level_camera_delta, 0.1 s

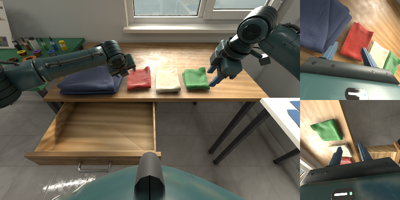R 231 289 401, -6 94 35, -10 34 -94, 50. L -117 359 540, 3 77 63, 92 -27 28, 72. Base. Head 0 46. Camera 1228, 0 72 70, 100 0 0

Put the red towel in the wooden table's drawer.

R500500500 L516506513497512510500 B500500500
